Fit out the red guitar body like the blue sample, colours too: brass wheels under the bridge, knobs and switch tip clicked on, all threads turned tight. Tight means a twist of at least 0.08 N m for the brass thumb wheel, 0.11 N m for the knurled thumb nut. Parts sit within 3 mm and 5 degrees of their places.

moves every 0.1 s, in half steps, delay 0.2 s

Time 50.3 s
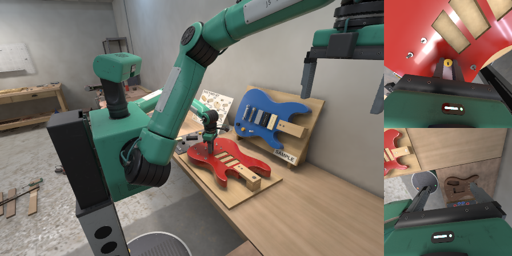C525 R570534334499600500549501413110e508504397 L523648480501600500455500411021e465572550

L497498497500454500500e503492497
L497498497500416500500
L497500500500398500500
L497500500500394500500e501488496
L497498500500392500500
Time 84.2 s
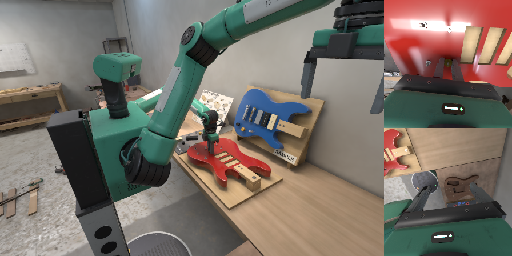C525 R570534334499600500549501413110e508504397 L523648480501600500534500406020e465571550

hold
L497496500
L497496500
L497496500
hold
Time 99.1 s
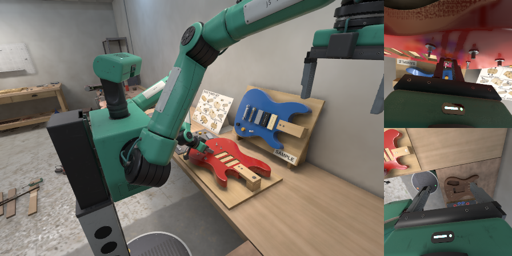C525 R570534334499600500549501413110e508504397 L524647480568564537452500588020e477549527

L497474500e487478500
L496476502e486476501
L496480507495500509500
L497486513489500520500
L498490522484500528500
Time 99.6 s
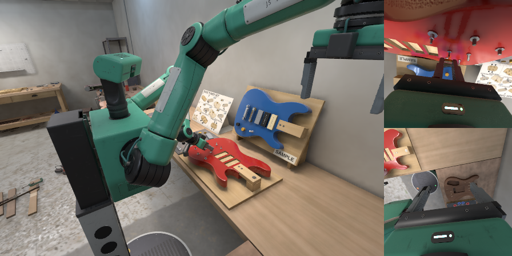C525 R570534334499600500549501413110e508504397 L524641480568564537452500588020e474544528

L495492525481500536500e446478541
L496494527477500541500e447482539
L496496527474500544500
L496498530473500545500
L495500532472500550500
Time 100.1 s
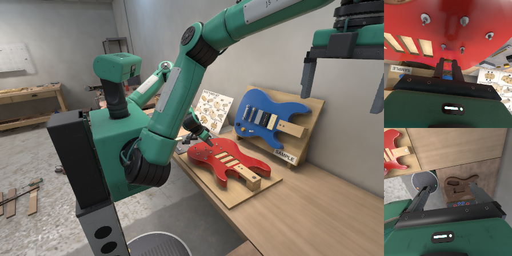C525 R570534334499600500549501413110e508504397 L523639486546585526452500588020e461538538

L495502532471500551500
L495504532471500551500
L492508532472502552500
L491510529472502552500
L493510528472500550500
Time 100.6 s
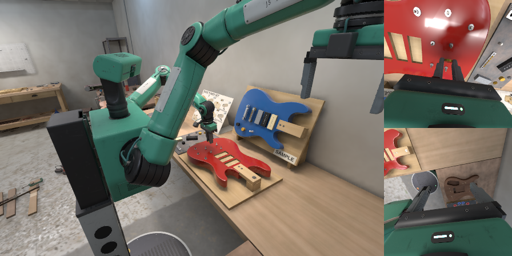C525 R570534334499600500549501413110e508504397 L523639495503600501451501587020e455547548

L493512528475500546500
L494512526477502541500
L495512522481502536500
L495514519485500531500
L494514513488500524500
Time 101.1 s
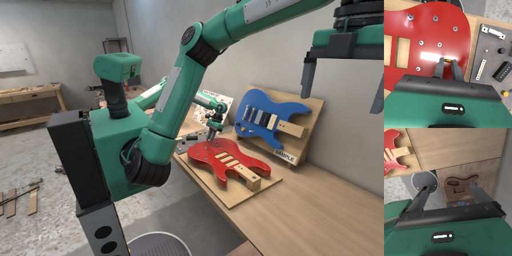C525 R570534334499600500549501413110e508504397 L522643503460589477452501588020e463563549

L496508507493500512500
hold
hold
hold
hold
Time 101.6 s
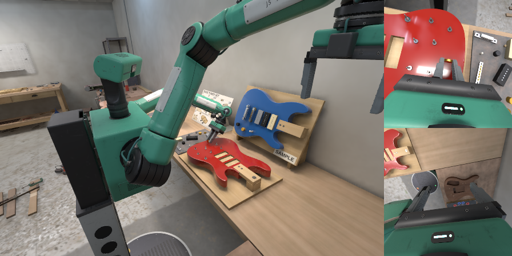C525 R570534334499600500549501413110e508504397 L522645506445577469452501588020e467571548

hold
hold
L500498500502500501500
hold
hold
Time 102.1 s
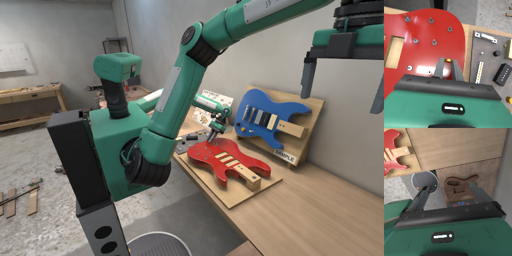C525 R570534334499600500549501413110e508504397 L522645506445577469452501588020e467571548

hold
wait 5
L497502500
L497506500
L497508500
L498506499
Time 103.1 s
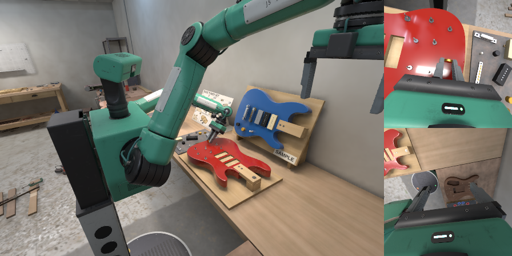C525 R570534334499600500549501413110e508504397 L522646506444577470452500588020e468571547

hold
L497500500
hold
hold
hold
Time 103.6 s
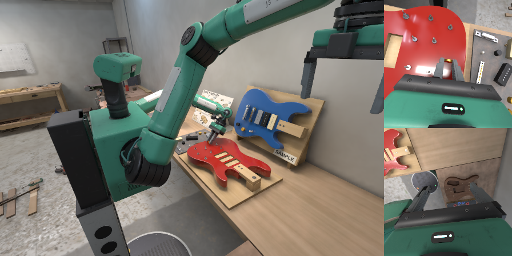C525 R570534334499600500549501413110e508504397 L522647506444577470452500588020e468572547

L498498499500500500513
hold
hold
hold
hold
hold
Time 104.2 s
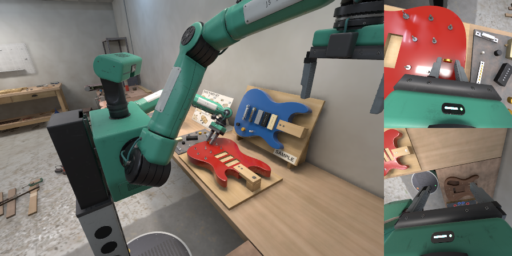C525 R570534334499600500549501413110e508504397 L522647506444577469452500588033e468572547

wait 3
L497494500498500499506
L497488500
L497482500
L497478497
L497482497505500491500
L497488500511500480500
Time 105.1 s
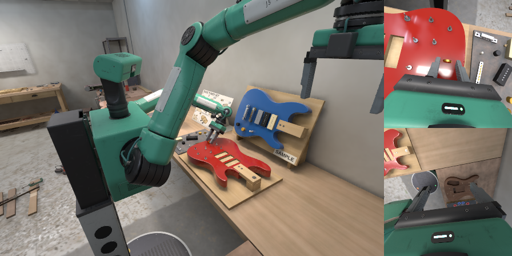C525 R570534334499600500549501413110e508504397 L522645506445577469452501588039e467571547

L497490500516500472500e473458511
L497490500521500465500
L498490499523500459500
L498492499523500457500
L498494499525500454500
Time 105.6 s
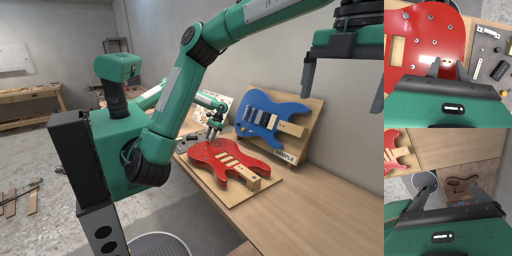C525 R570534334499600500549501413110e508504397 L522642506461590479452500588039e461562550

L497496500526498449500
L497496500528498448500
L497498500529500449500
L498500499529500449500e481488505
L498500499529500449500e488510511
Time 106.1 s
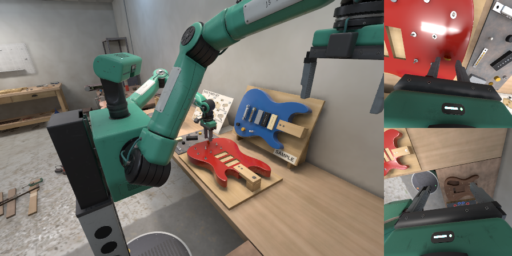C525 R570534334499600500549501413110e508504397 L521641506505600502451501587039e449549553

L500502500527500452500e496532517
L500504500525500454500
L500504500523500457500
L500504497522500461500
L500506497517500467500
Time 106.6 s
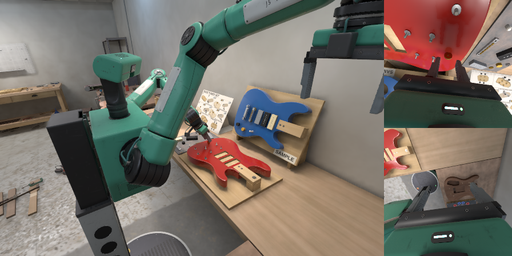C525 R570534334499600500549501413110e508504397 L521642506548584526452500588039e446551556

L501504498513500475500
L499502502509500486500
L497500500504500495500
hold
hold
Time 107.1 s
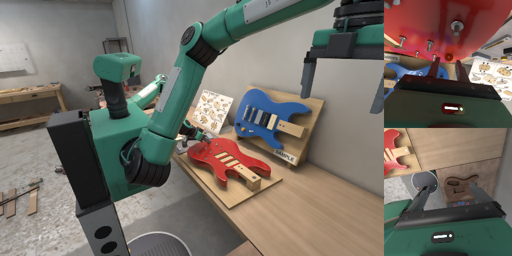C525 R570534334499600500549501413110e508504397 L521643505567564536452500588039e451559557

hold
hold
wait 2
L500506500501500498491
L502514501
L502514501
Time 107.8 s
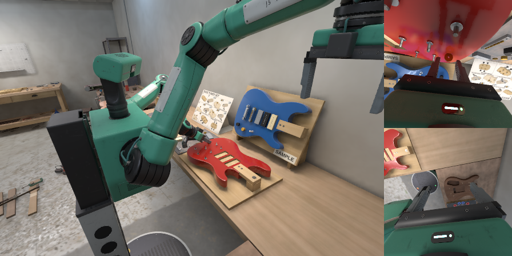C525 R570534334499600500549501413110e508504397 L521644505567564537452500588039e451559556

L500510500
L498506499
hold
L498500499
hold
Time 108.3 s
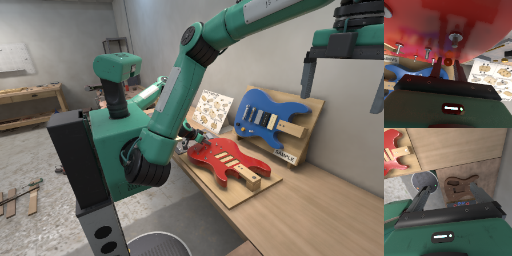C525 R570534334499600500549501413110e508504397 L522647506568564537452500588030e452562557

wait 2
L497498500498500499470
hold
L497498500500500500500
L498498499
L498498499
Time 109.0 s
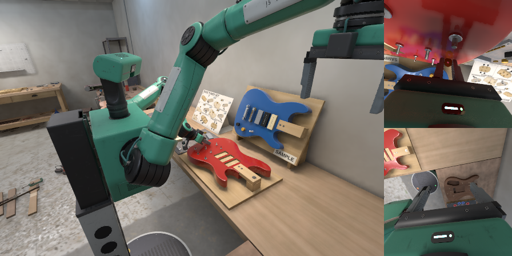C525 R570534334499600500549501413110e508504397 L522647506568563537452501588020e452563557

hold
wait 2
L498494499e500490500
L498490499499500502500
L497490500494500511500
L497492500489500522500
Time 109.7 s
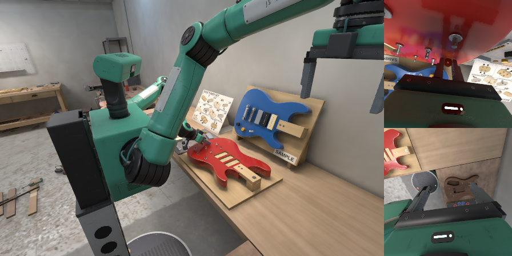C525 R570534334499600500549501413110e508504397 L522647506568564537452501588019e452562557

L497492500485500531500e481464498
L497494500479500537500e481460495
L498496499474500544500
L497496497473500548500
L496498499472500550500
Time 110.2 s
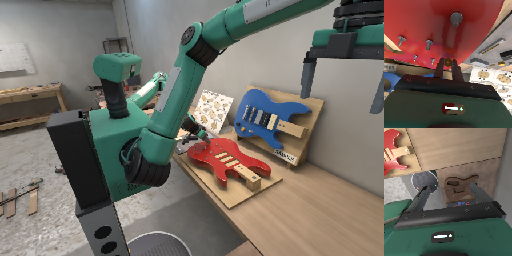C525 R570534334499600500549500413110e508504397 L522645506552581529452500588019e448554556

L496500499471500551500
L497502497471500551500
L495502496472500550500
L495502496474502544500
L495502496477502541500
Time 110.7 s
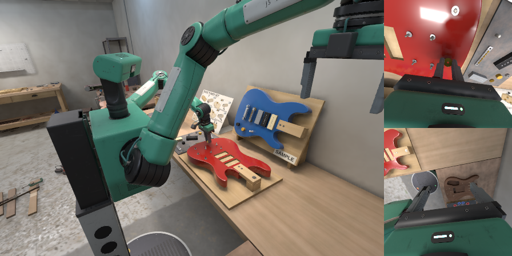C525 R570534334499600500549500413110e508504397 L522645506509599505452500588019e449554555

L496504499482500534500
L496506499486500527500
L497506497493500515500
L498506499
L497504500
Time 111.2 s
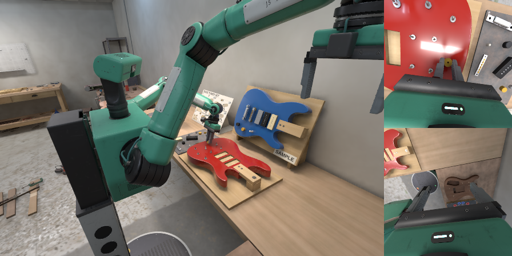C525 R570534334499600500549501413110e508504397 L521646505474595485452501588019e457563554

L497504500
Le507498495
hold
hold
hold
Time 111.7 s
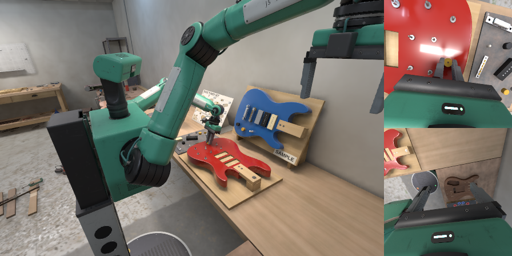C525 R570534334499600500549501413110e508504397 L521648505472595484452500588019e458564553

hold
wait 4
L496498499500500500514
hold
hold
hold
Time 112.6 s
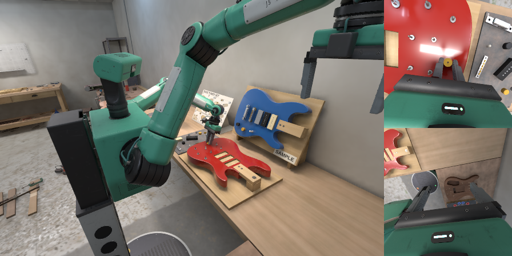C525 R570534334499600500549501413110e508504397 L521648505472595485452500588033e458563553

L500492500501500496500
L502482501505500488500
L502478501510488485500
L500480500512464482500
L500484497512450482500
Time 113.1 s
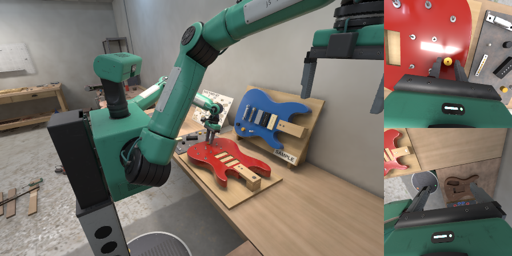C525 R570534334499600500549501413110e508504397 L522646505478597487451501587033e457562553

L498484499514446483500
L498486499517444486500
L498486499519444487500e498454480
L498488499516456490500
hold
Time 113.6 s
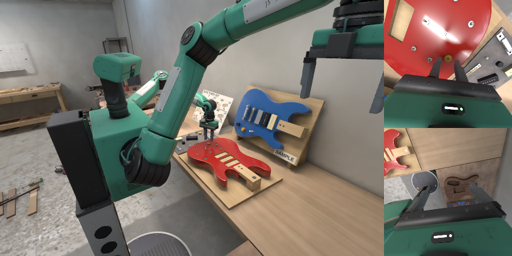C525 R570534334499600500549500413110e508504397 L522642505498600495417501555033e450553554

L497498500
L499498502500500500500
L499498502
hold
hold
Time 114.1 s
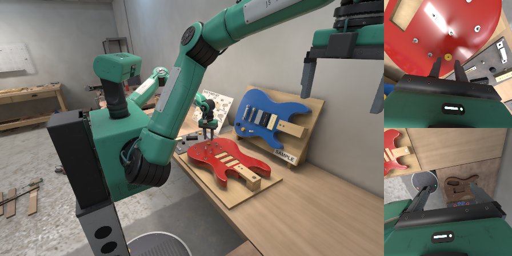C525 R570534334499600500549500413110e508504397 L522641506501600500410501543033e450547552

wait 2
L496506499
L496516499
L497526497
L498532499
L497528500
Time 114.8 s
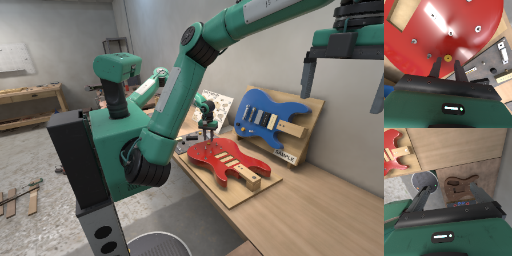C525 R570534334499600500549501413110e508504397 L522643505501600500410501543033e450548552

L497518500
L497508497
hold
hold
hold
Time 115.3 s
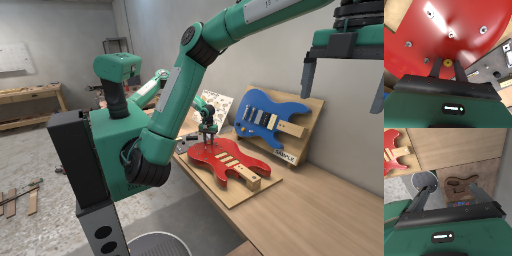C525 R570534334499600500549501413110e508504397 L522649505501600500410501543033e453551552

L499498502500500500467
hold
hold
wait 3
L498486499
L498472499
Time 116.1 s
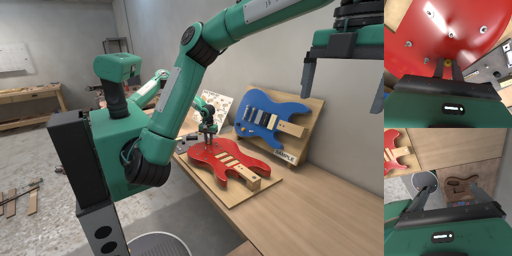C525 R570534334499600500549501413110e508504397 L522649505501600500410501543020e453551552

L497462497500496500500
L497460495500492500500
L499464486500484500500
L499472476500476500500
L501476464500470500500
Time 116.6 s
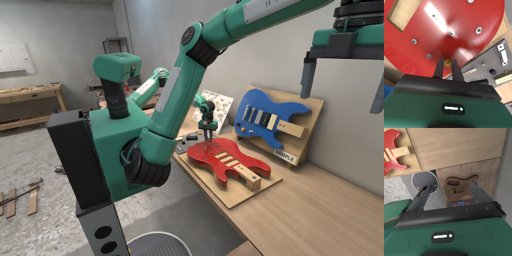C525 R570534334499600500549501413110e508504397 L522642505501600500409501540020e450548552

L501478454500464500500e523472469
L502480442500456500500
L501482433500450500500
L500486430500452500500
L501490436499458502500
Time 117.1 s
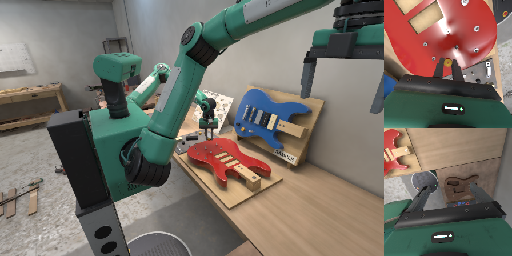C525 R570534334499600500549500413110e508504397 L522636494501600500401501510020e455541545

L501500454499476502500
L500508474500492500500
L498512490
L497512497
hold
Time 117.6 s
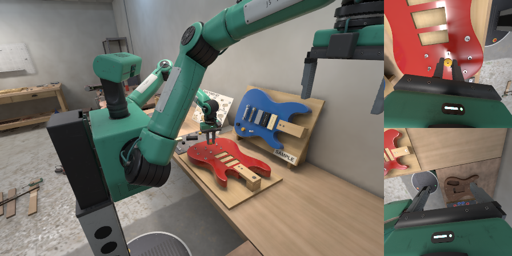C525 R570534334499600500549501413110e508504397 L523635480500600500402500481020e462536535

hold
hold
hold
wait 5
L497510500
L497522500
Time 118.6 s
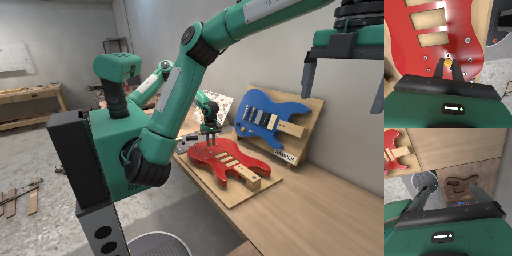C525 R570534334499600500549501413110e508504397 L523637480500600500402500481020e463537535

L498530499
L498530499
L497524500
L497514500
L497506500
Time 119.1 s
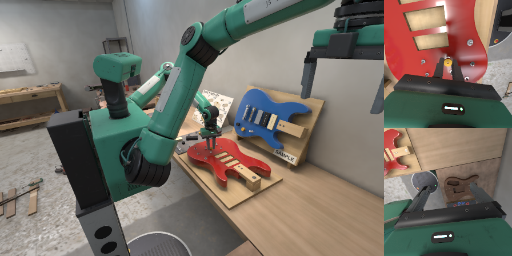C525 R570534334499600500549501413110e508504397 L523643480500600500402500481020e465540535

L497506500
hold
hold
hold
L497502500
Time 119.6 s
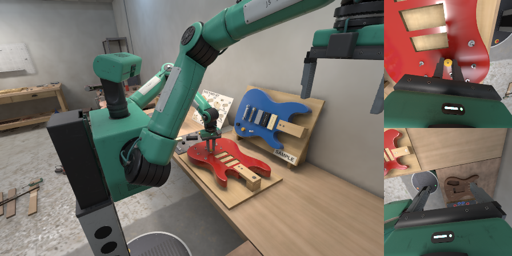C525 R570534334499600500549501413110e508504397 L523646480500600500402500481020e466541535

L497506500
L497510500
L498508499498506499500
L497504500498546499500
L497502500501588498500e500524516
L497502500501606498500
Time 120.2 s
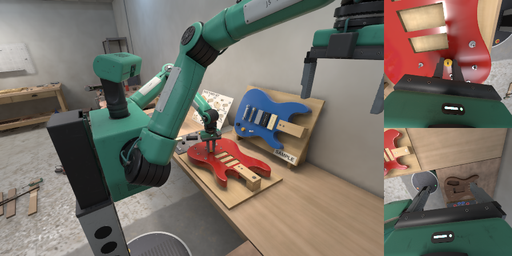C525 R570534334499600500549501413110e508504397 L523647480501600500402501483020e467542535

L497502500500610500500
L497502500500610500500
L497502500500610500500e500532518
L499502502500612500500
L499502502500612500500e499526514
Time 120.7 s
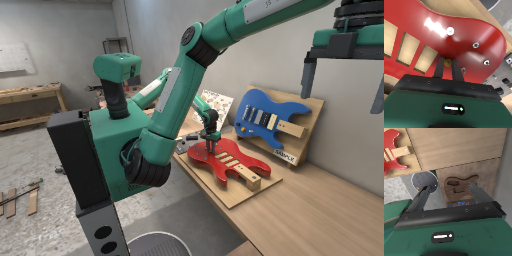C525 R570534334499600500549501413110e508504397 L523647480501600500427500568020e466549540

L499502502500610500500
L499502502500612500500
L499502502500612500500e500524513
L499502502498610499500
L499502502500610500500
